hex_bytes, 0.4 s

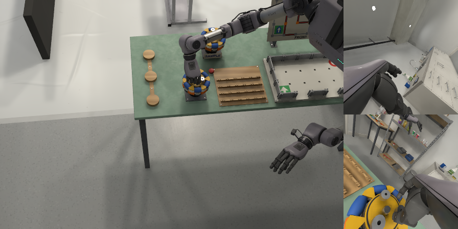R 143 1604 1170, 0 100 1, 30 1 -95, 20, tips 13 20 125, 22 67 125, 5 44 74, -11 40 66, -27 37 59. L 478 1461 611, -44 65 -62, 64 71 29, 96, tips 15 12 123, 26 -105 124, 5 -106 125, -16 -106 122, -40 -102 103. Base. Camera 2556, 1 86 51, 100 -1 0

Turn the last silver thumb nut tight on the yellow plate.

7B666F7F7800800800DB480B80A806800800800800800800800800800800800800800800800800800800000800800800800800800800800800800800800800800800800800800
